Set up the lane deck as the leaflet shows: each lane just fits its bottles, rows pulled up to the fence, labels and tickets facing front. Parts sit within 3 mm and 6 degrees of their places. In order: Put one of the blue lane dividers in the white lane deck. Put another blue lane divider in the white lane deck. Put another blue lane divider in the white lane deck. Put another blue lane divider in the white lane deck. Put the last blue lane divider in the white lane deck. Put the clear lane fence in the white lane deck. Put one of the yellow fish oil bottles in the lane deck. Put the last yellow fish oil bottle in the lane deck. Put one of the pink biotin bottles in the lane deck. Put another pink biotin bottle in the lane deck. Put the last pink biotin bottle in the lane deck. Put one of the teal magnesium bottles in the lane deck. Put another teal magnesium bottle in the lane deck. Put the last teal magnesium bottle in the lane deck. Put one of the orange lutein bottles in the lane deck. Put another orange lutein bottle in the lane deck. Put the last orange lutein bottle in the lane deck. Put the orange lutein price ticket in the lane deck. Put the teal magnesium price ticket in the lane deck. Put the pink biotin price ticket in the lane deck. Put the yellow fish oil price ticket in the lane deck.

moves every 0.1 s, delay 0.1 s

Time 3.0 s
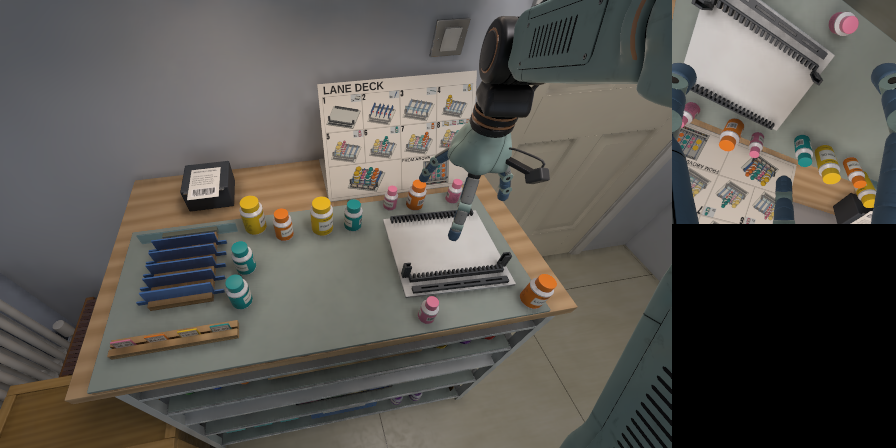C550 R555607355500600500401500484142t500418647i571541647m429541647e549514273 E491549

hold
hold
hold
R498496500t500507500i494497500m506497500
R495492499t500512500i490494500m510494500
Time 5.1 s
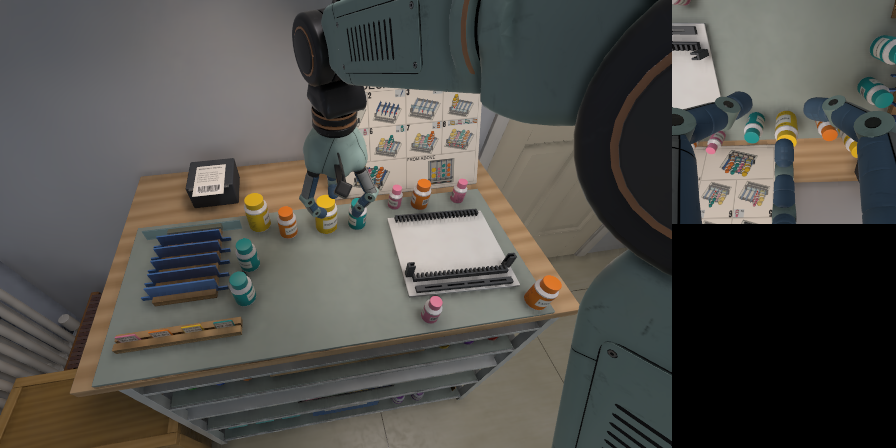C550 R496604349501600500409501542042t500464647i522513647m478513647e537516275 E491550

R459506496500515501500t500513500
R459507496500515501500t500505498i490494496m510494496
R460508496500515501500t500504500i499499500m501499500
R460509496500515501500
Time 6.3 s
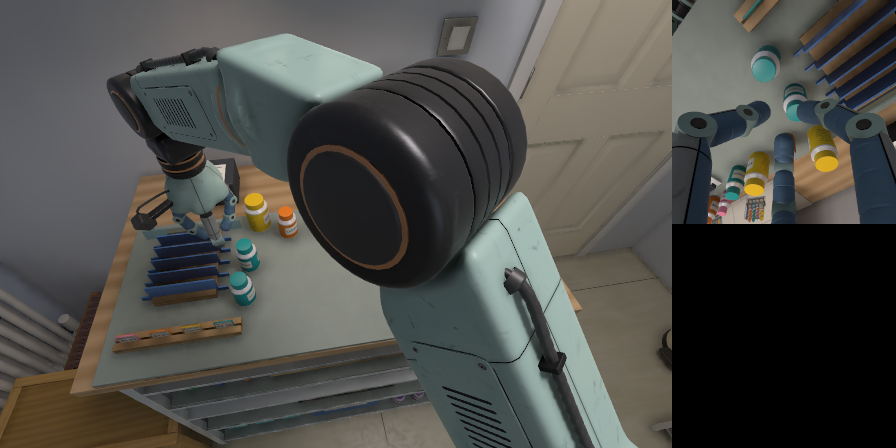C550 R443618344501600500457501590026t500478647i518510647m482510647e508533288 E491550

R463521496500514501500
R465522496501512501500
R468525497501510501500
R470528497500509500500
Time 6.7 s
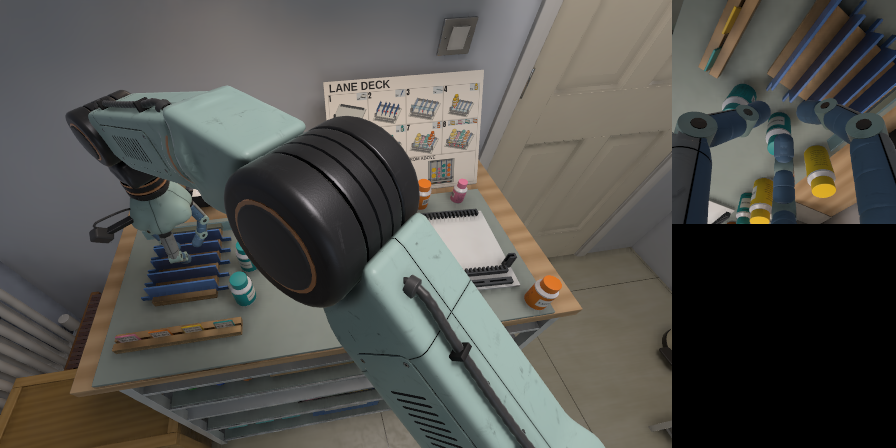C550 R427627342500600500475500597026t500478647i518510647m482510647e497544290 E491550

R475529498500507500500
R480529499500504501500
R488525499501502501500
R494521499
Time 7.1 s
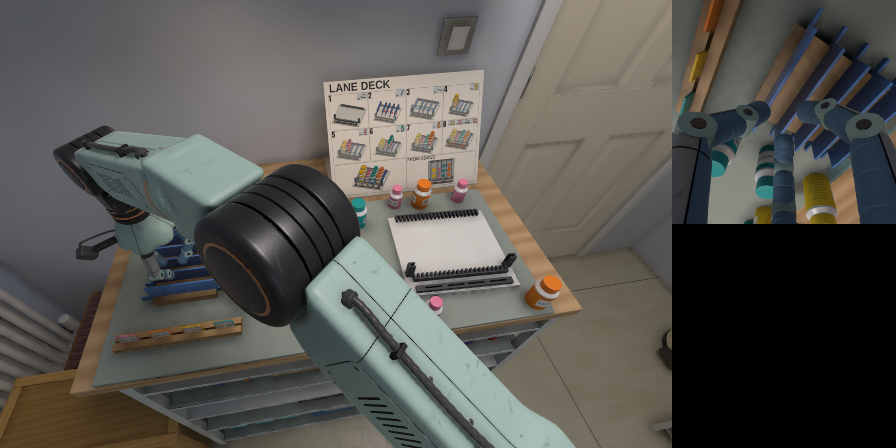C550 R418640341500600499484501599026t500478647i518510647m482510647e487556292 E491550

R497515500
R499510501
R500505500
hold
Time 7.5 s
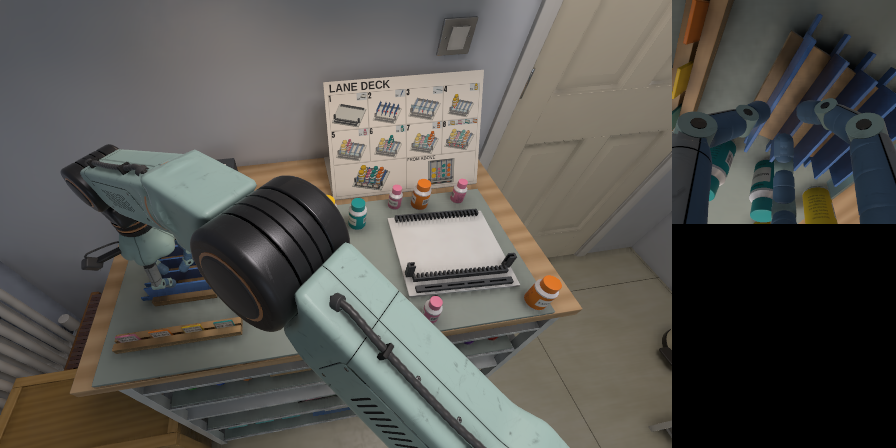C550 R416646341500600500485500599026t500478647i518510647m482510647e485560293 E491550

hold
hold
R502503499
R504508497
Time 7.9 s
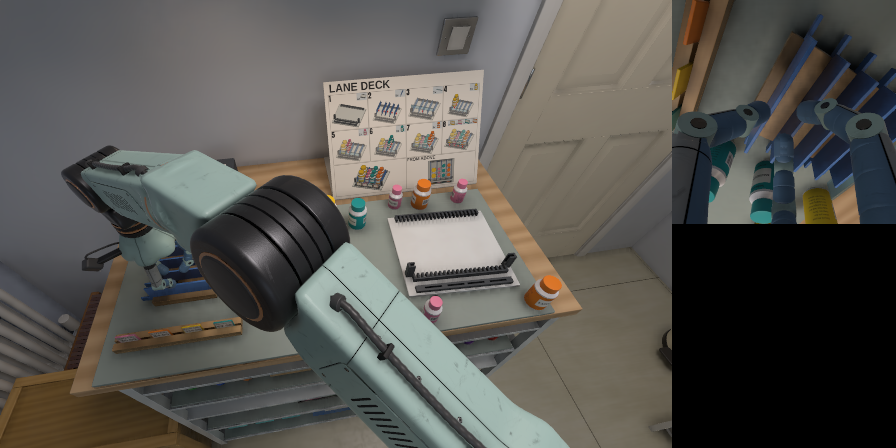C550 R416646341500600500485500599026t500478647i518510647m482510647e485559293 E491550

R503516498
R501522499
R500519500
R500511500
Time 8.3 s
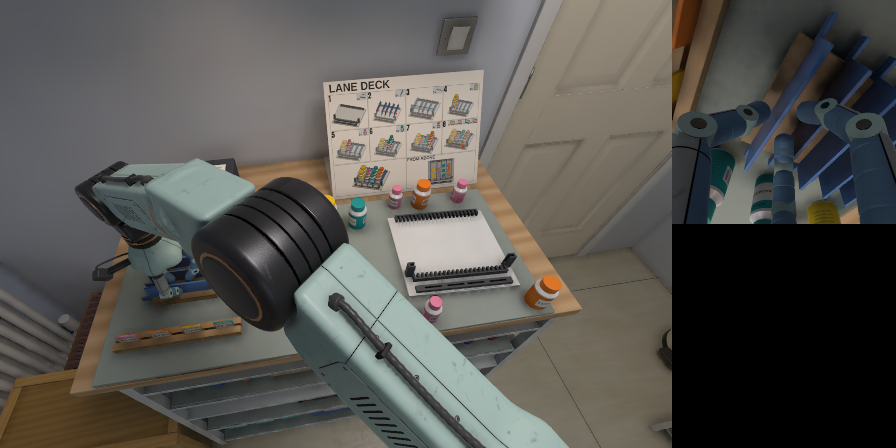C550 R417653340500600500485500599026t500478647i518510647m482510647e485560293 E491550

R500505500
hold
R500500500
Rt500505500i495497500m505497500
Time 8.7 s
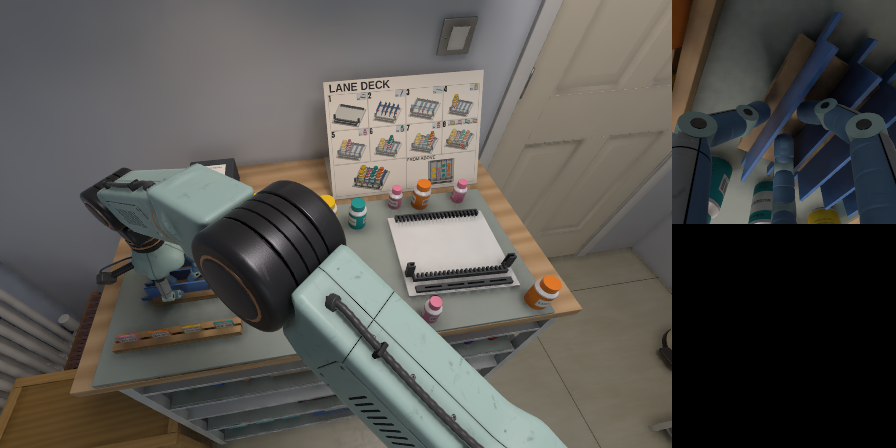C550 R417655340500600500485500599026t500478647i518510647m482510647e485562294 E491550

hold
Rt500505500i495497500m505497500
Rt500505500i494497499m506497499
Rt500505500i495497499m505497499
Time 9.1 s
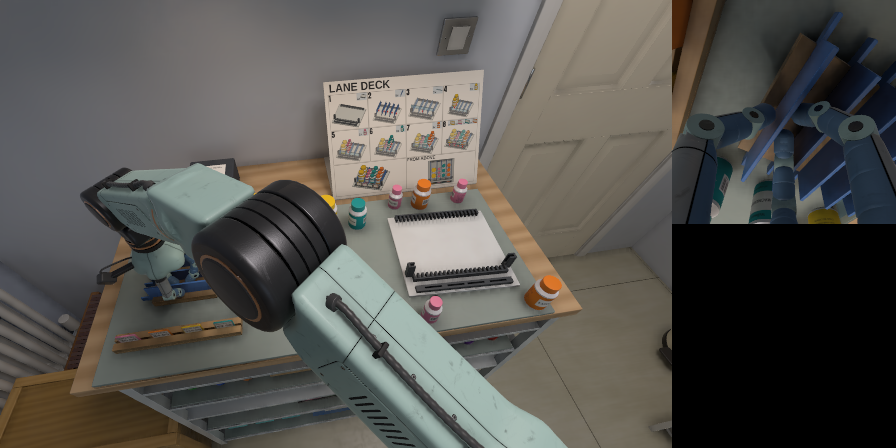C550 R417655340500600500485500599016t500484647i513508647m487508647e485561294 E491550

Rt500505500i495497500m505497500
Rt500505500i496498500m504498500
Rt500500499i496497500m504497500
Rt500499499i495497499m505497499
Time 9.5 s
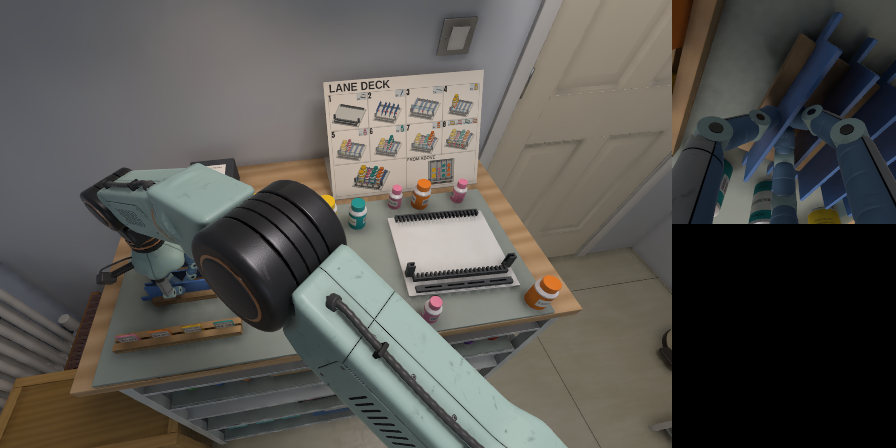C550 R417655340500600500485500599006t500488647i509506647m491506647e485561294 E491550

Rt500505498i496497497m504497497
Rt500510496i492495494m508495494
Rt500514494i487493491m513493491
Rt500513494i487492491m513492491
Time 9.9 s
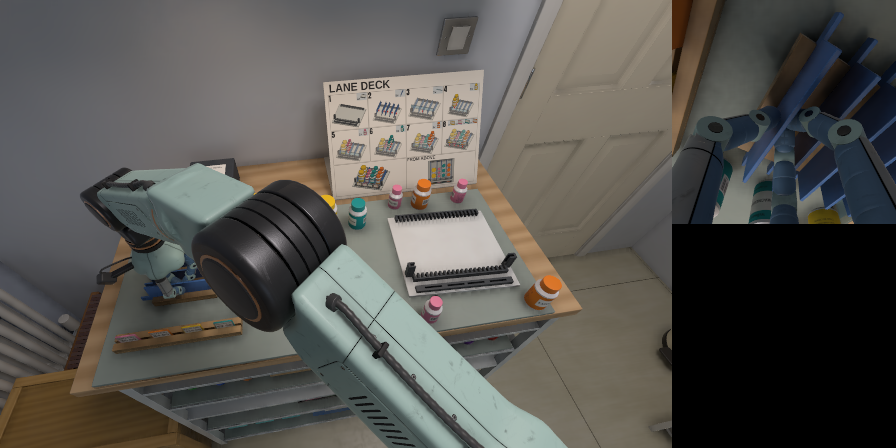C550 R417655340500600500485500599003t500488647i507504646m493504646e485561294 E491550

hold
hold
R500493501
R500485501
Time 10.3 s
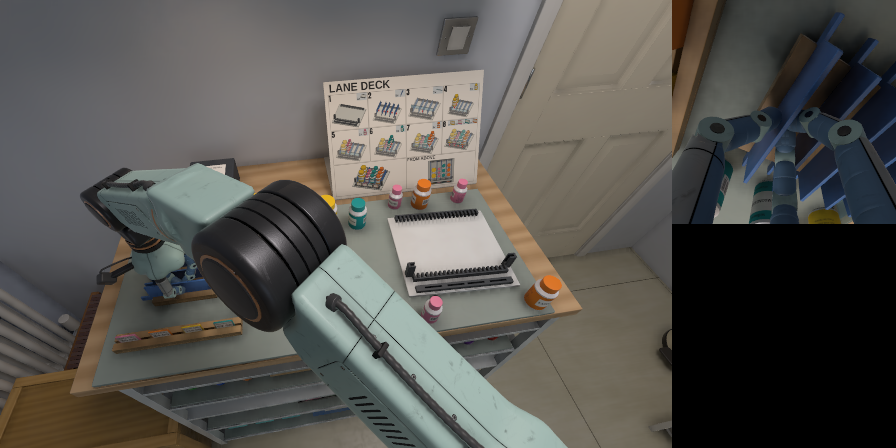C550 R417655340500600500485500599001t500489647i506505646m494505646e485561294 E491550

R500475500
R501466500
R507462501
R515461503499501500500
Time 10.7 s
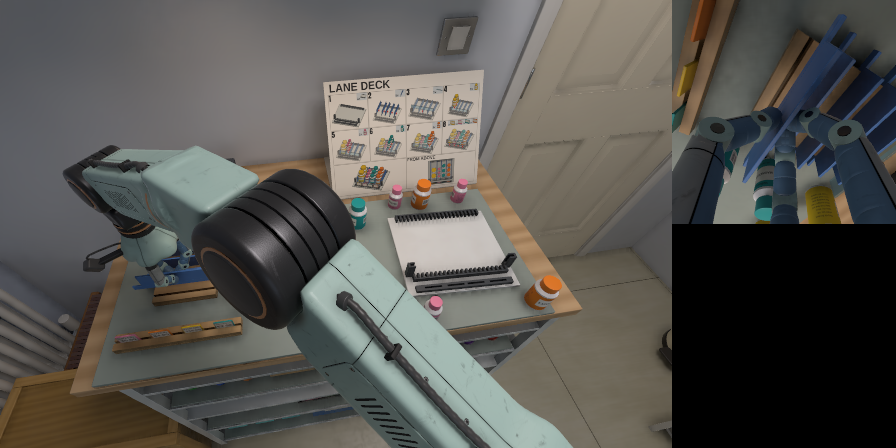C550 R418643340500600501485499599001t500490647i506505646m494505646e486557292 E491550

R529467506499503500500
R541475508500505500500
R549481509500509500500
R552485510499512499500
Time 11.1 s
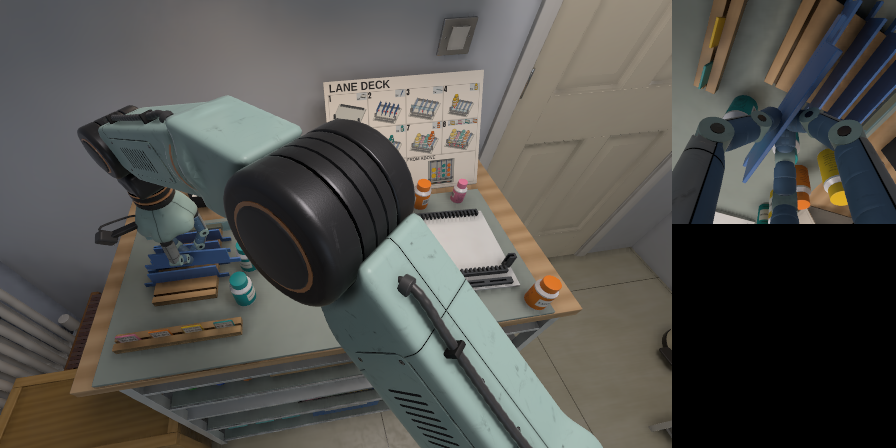C550 R429631343499600500489500599001t500490647i506505646m494505646e496545291 E491550

R553490511499514499500
R554493511499516499500
R554495511499517499500
R554496511499517499500
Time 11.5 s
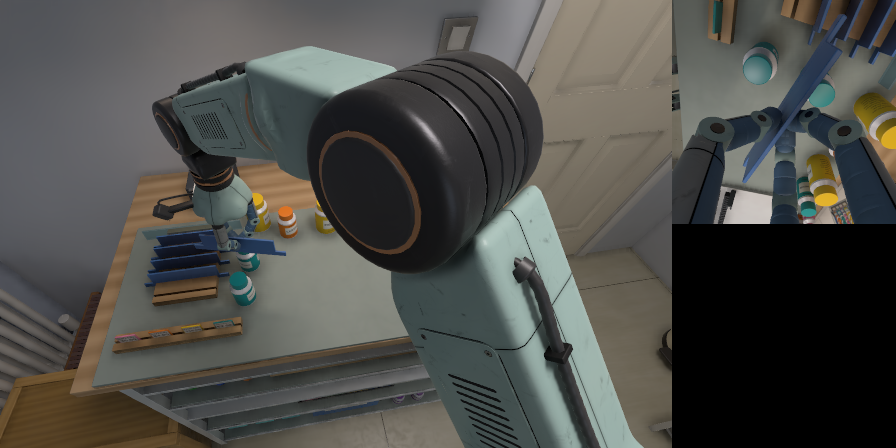C550 R455626348499600499513501599001t500490647i506505646m494505646e511533290 E491550

R553498511500517500500
R554499511500518500500
R554500511499518499500
R554500512499518499500
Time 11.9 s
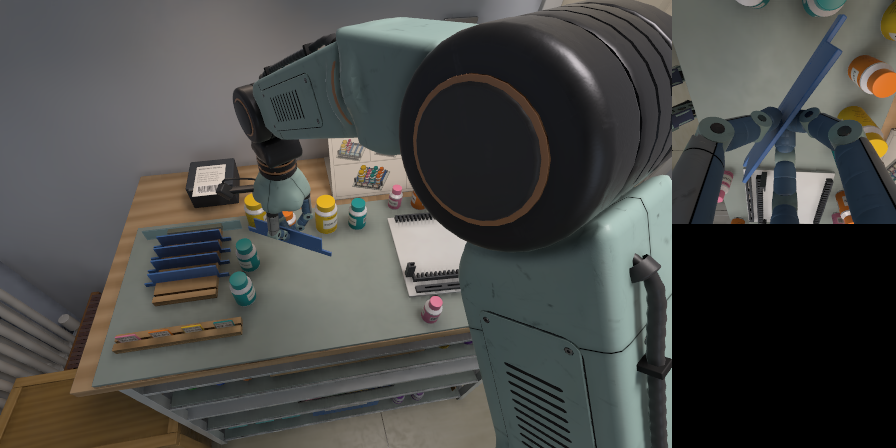C550 R479625353499600499538502592001t500490647i506505646m494505646e523526288 E491550

R554500511500517499500
R554500511500517500500
R554500511500518500500
R554500511499518499500
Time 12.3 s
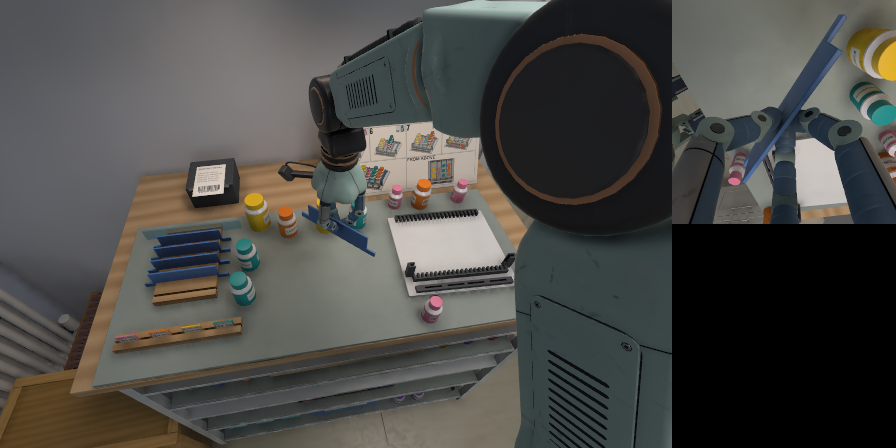C550 R503625357498600499561503579001t500490647i506505646m494505646e533522287 E491550

R553500511499517499500
R553501511500517500500
R554503511500517500500
R554504511500517499500
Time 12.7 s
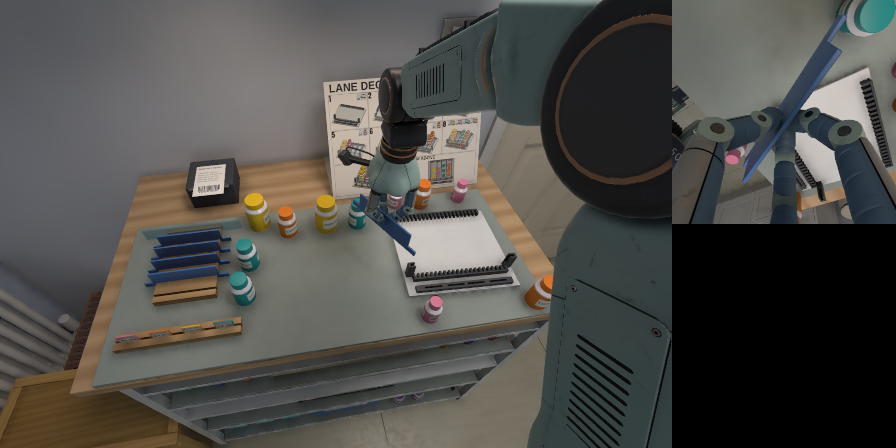C550 R526625362497600498580504560001t500490647i506505646m494505646e541521287 E491550

R553505511500518499500
R552507511500518500500
R553509512500517500500
R553510512500516499500
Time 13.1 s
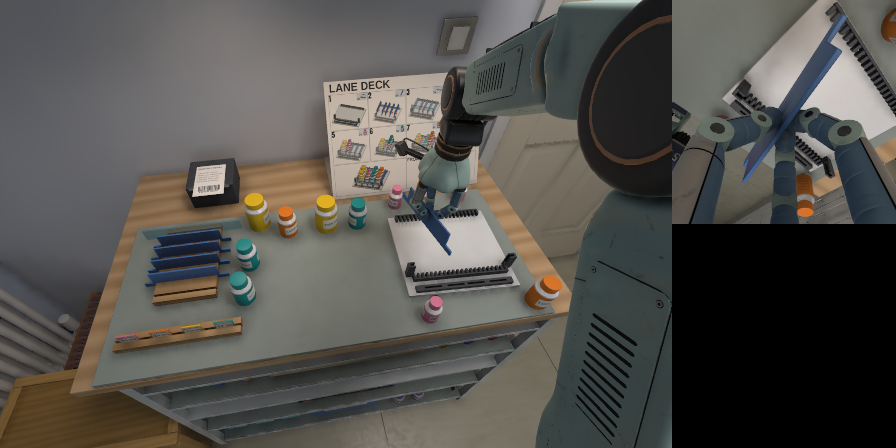C550 R550628367496600499593504536001t500490647i506505646m494505646e549523290 E491550

R552513511500515499500
R550516511500513500500
R548520510500510500500
R545524509500507499500
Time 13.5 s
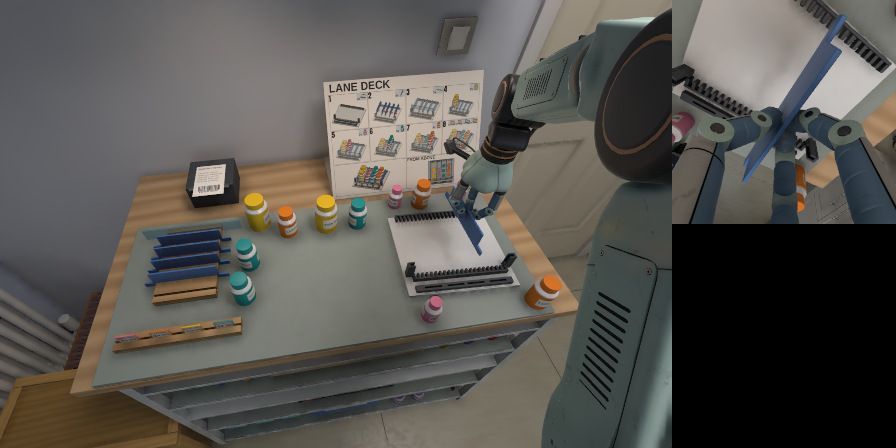C550 R572634371495600499599505516001t500490647i506505646m494505646e557528297 E491550

R534525507
R522525505501502499500
R510520502
R503513500
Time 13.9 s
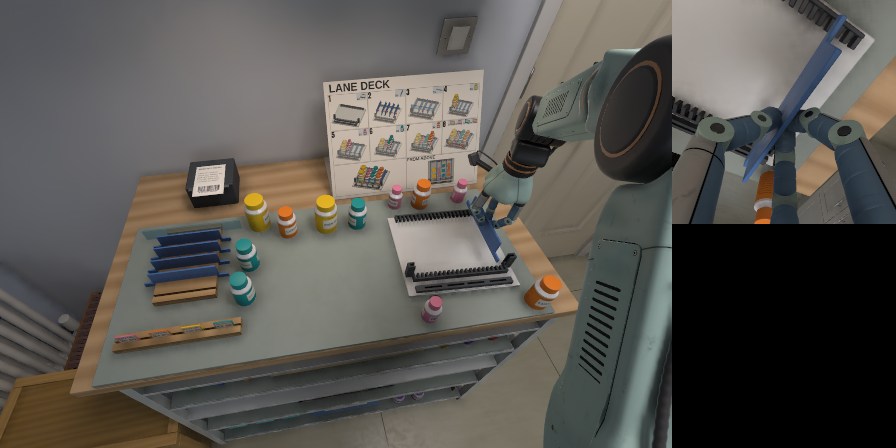C550 R585645374496600499599504510001t500490647i506505646m494505646e564535304 E491550

R500506500
R500502500
hold
hold
R506502500497500499500
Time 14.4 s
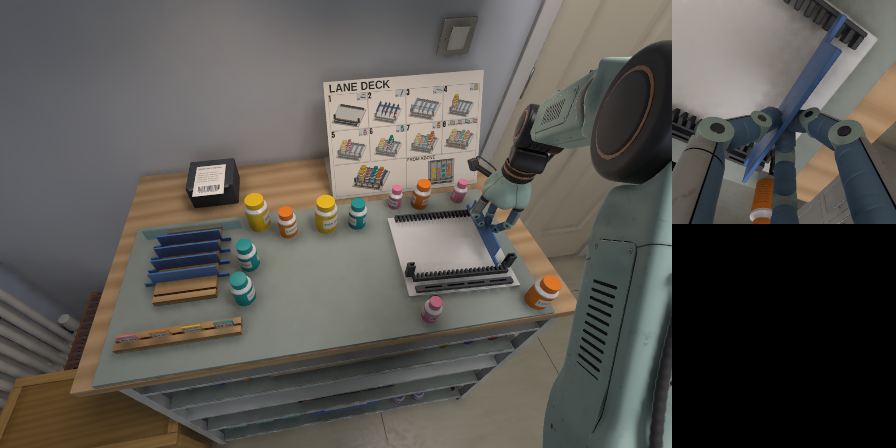C550 R586648374496600500599504510001t500490647i506505646m494505646e565536305 E491550

R512504500494500499500
R514504501
R513504502498500500500
R508503501
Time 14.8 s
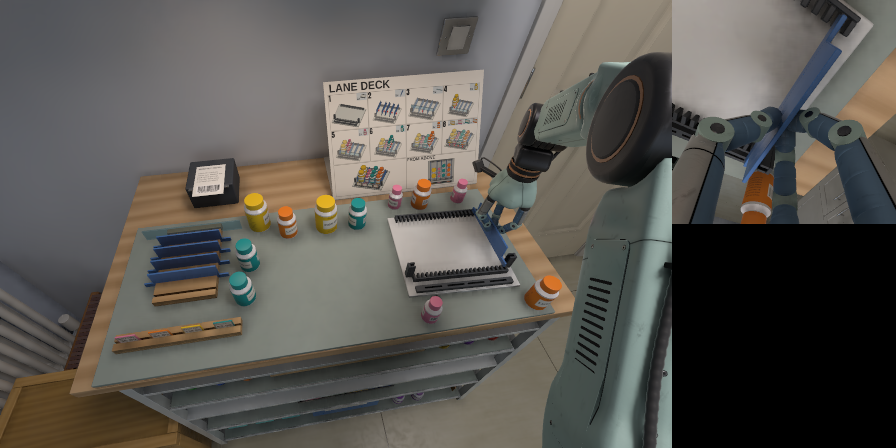C550 R591649374497600494599504510001t500490647i506505646m494505646e567539308 E491550

R503504500
R500504500
R500505501
R500504502501500500500
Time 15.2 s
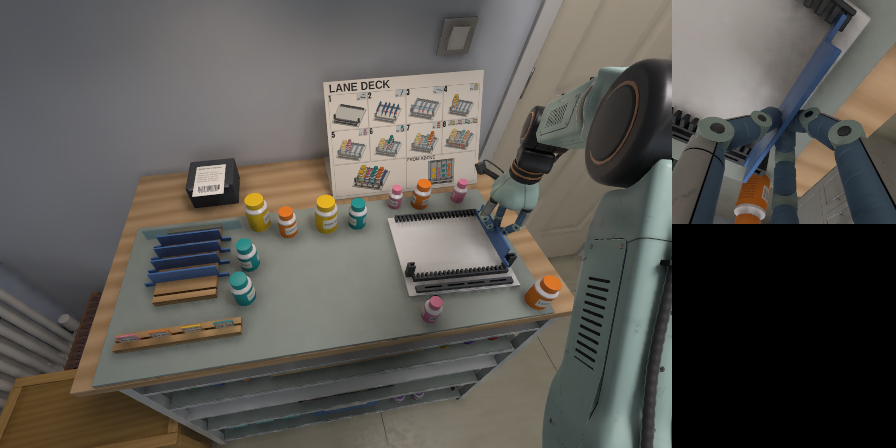C550 R592651374497600494599504510001t500490647i506505646m494505646e568541309 E491550

R500504502
R499504500502500500500
R500505499503500500500
R500505498503500500500
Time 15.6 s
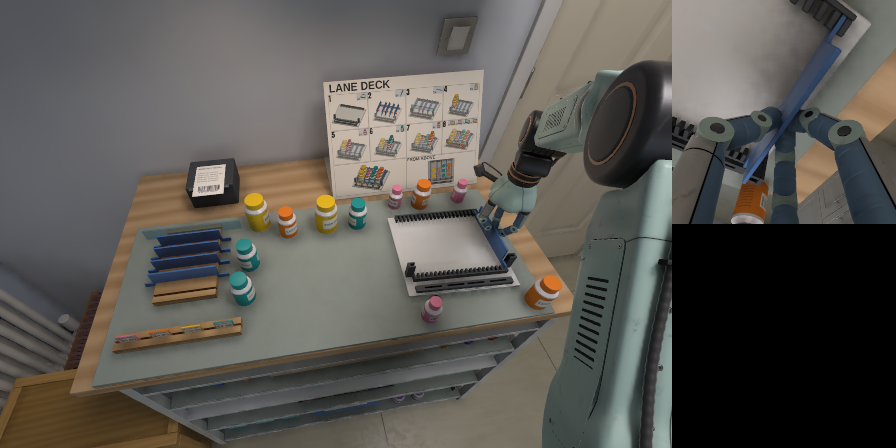C550 R592653375497600496599504510001t500490647i506505646m494505646e568541309 E491550

R500505499503500500500
R500503499
hold
R500502500
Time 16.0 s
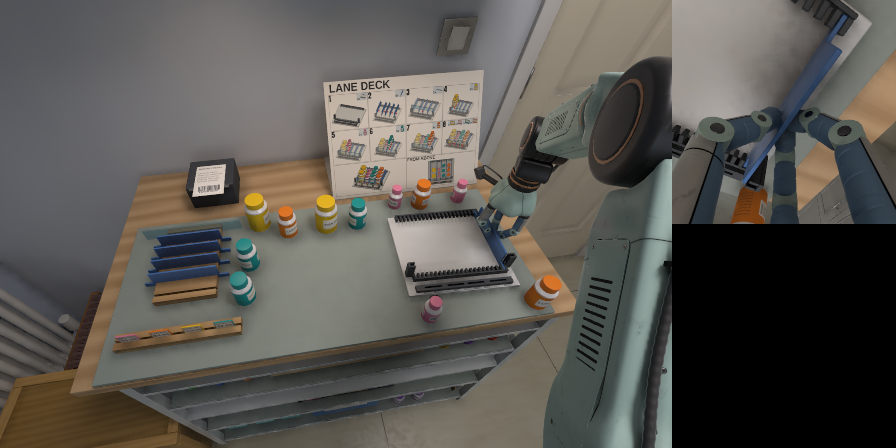C550 R592654374497600499599503510001t500490647i506505646m494505646e568540309 E491550

hold
Rt500510495i490493493m510493493
Rt500508496i493495495m507495495
R501502500t500506497i494495496m506495496
Rt500503498i498497498m502497498
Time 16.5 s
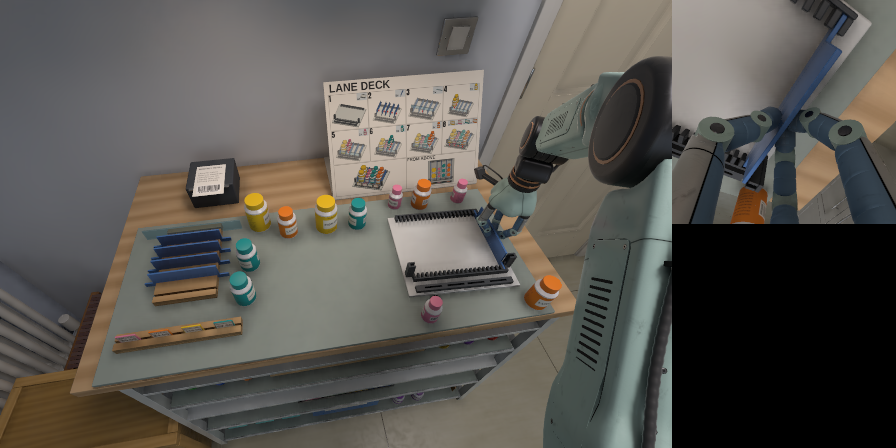C550 R592654374497600499599503510001t500489647i506505646m494505646e568540308 E491550

Rt500497499i505502500m495502500
Rt500493500i510505501m490505501
Rt500493500i510505501m490505501
Rt500494500i508504501
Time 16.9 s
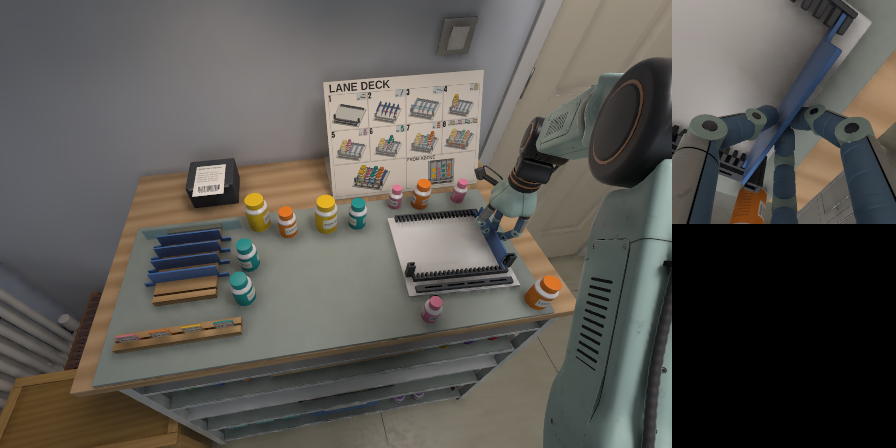C550 R592654374497600499599503510013t500484646i512507646m488507646e569540308 E491550

Rt500498500i503502500
Ri501500500
hold
hold
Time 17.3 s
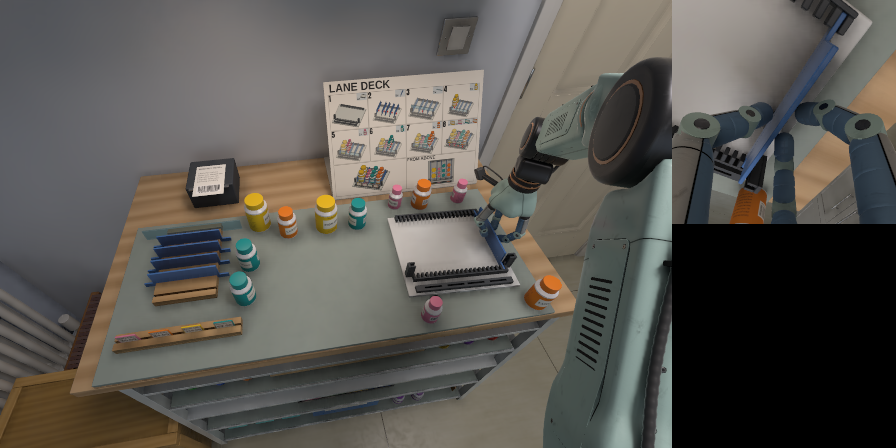C550 R592654374497600499599503510023t500481646i517510646m483510646e569540309 E491550

R500493500
R499486500t500498500i502501500m498501500
R494478499
R486474497500499501500t500498500
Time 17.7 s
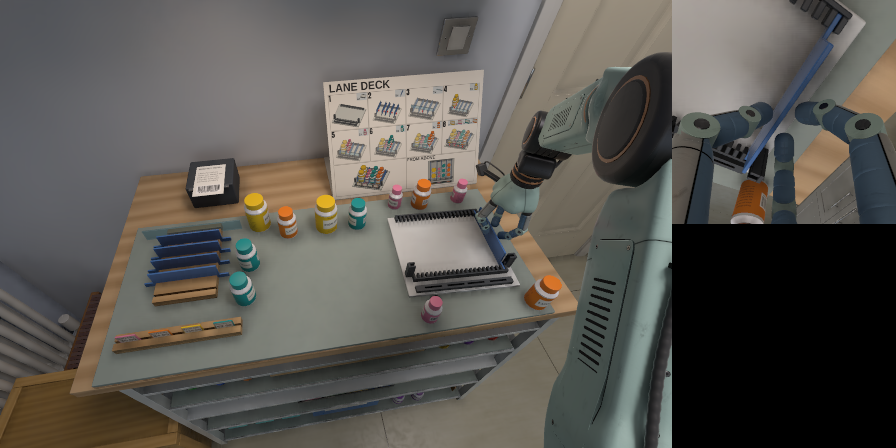C550 R592650374497600499599503510024t500480646i517510646m483510646e568539307 E491550

R471475495500497501500
R459480494500495500500
R450483493500492499500
R447486492499489500500
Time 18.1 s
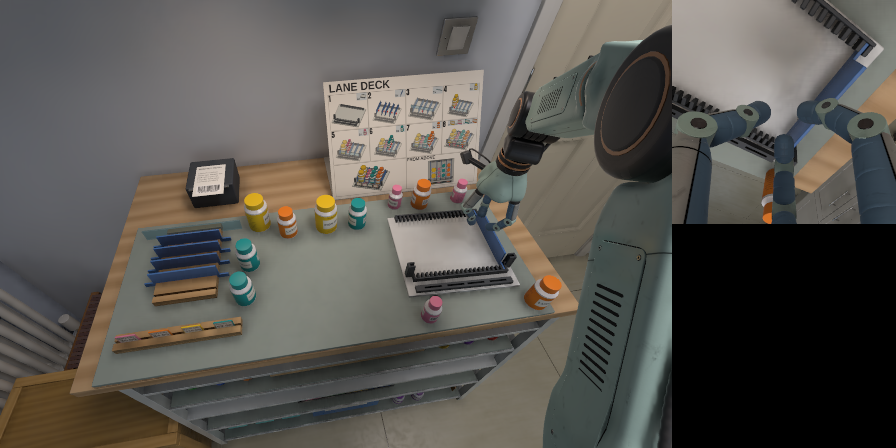C550 R580641373496600499599504515027t500479646i518510646m481511646e562532302 E491550

R446489492499487500500
R445491492500485500500
R445493491500483500500
R445494491500482501500
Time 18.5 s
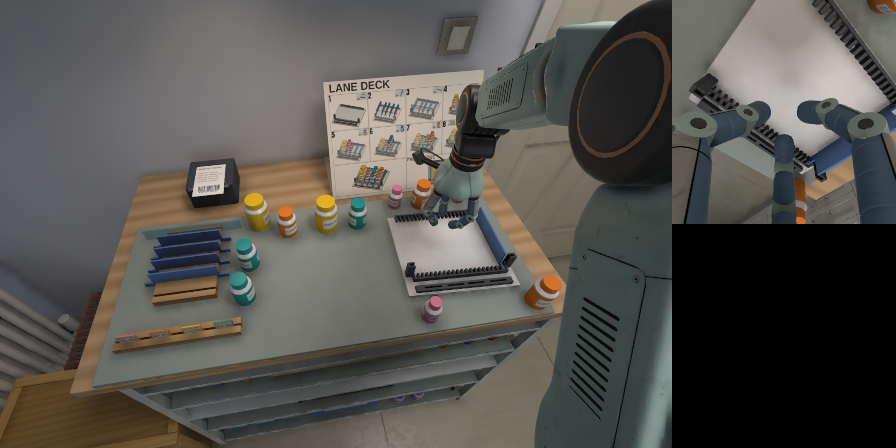C550 R554635369498600499593502536027t500479646i519510646m481511646e552527296 E491550

R446495492500483501500
R446495492500483500500
R445496492500483500500
R445497492500482501500
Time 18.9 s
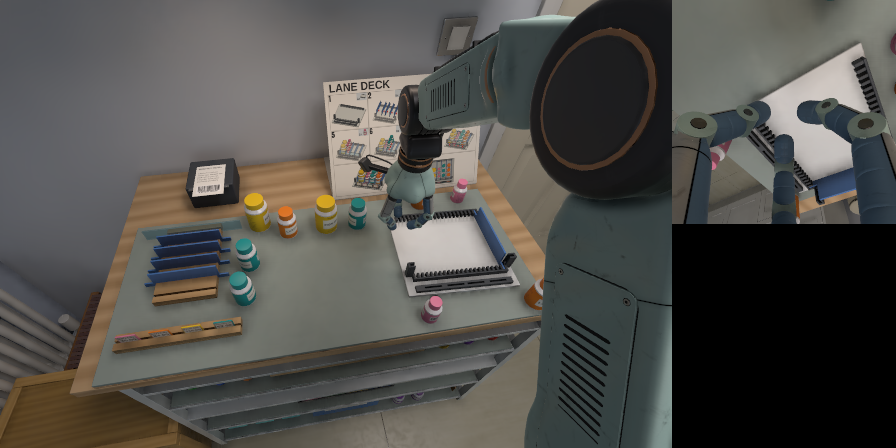C550 R530633365499600499580502560027t500479646i519510646m481511646e543525293 E491550

R445498491500482501500
R445499491500483500500
R445500492500483500500
R446500493500483501500
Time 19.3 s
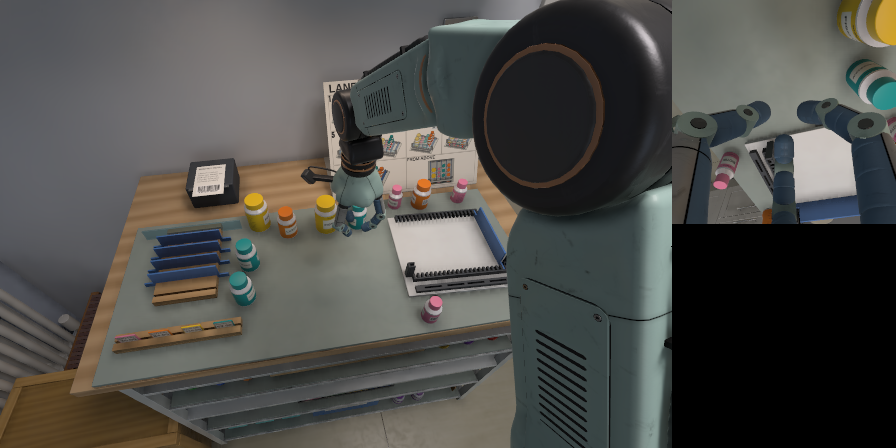C550 R508632362500600499564501577027t500479646i519510646m481511646e534525292 E491550

R445500492500482501500
R445501491500482501500
R446502492500483501500
R445503492500483501500
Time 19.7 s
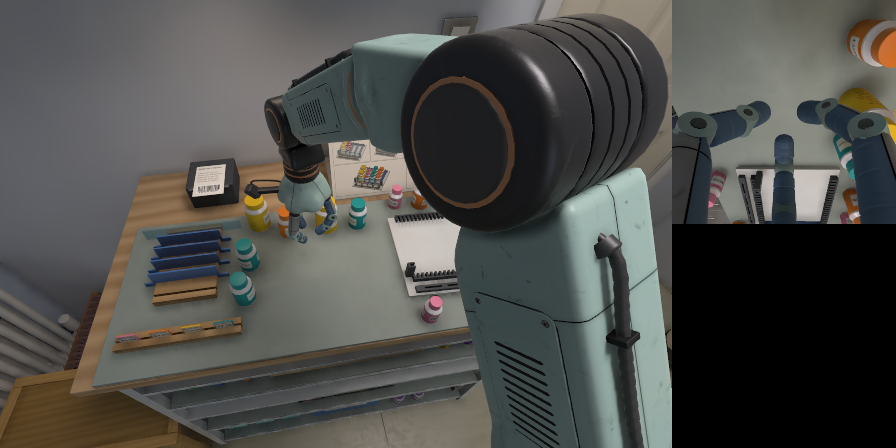C550 R482633358500600499539501592027t500479646i519510646m481511646e524529293 E491550

R445504492501482501500
R445505492501482500500
R445505492500483500500
R446506492500484501500
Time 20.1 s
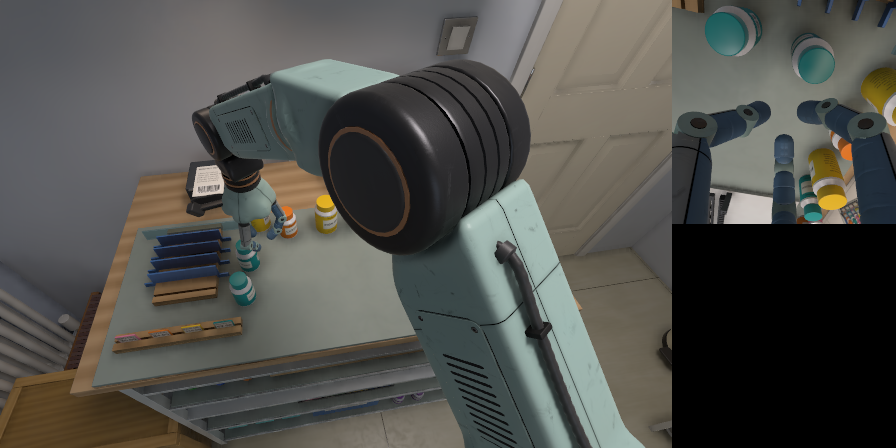C550 R457635355501600499512501599027t500479646i519510646m481511646e512536295 E491550

R447508492500485501500
R446510492501486501500
R446513492501489501500
R450514492500492501500
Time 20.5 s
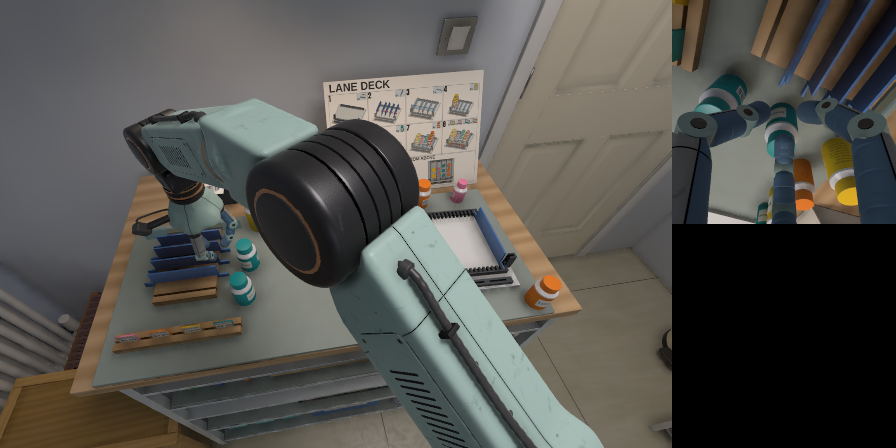C550 R434638351501600500491500600027t500479646i519510646m481511646e498548296 E491550

R458516493500495501500
R469516496
R481515498
R491511499
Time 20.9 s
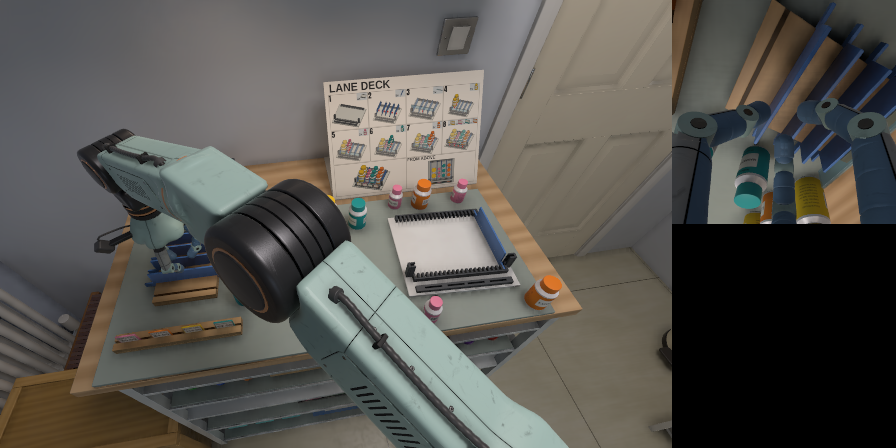C550 R419644349501600500485500599027t500479646i519510646m481511646e486564297 E491550

R497506499
R500502500
hold
hold
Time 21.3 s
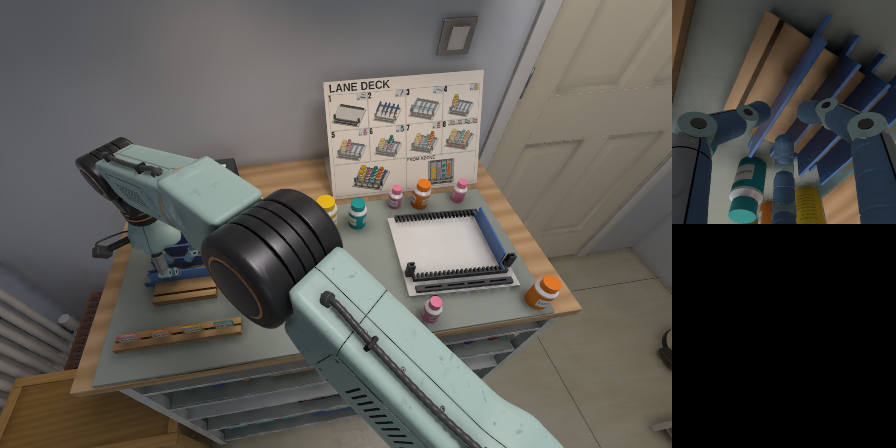C550 R416647348500600500485500599027t500479646i519510646m481511646e484567297 E491550

R500508501
R500516501
R500519500
R500515500
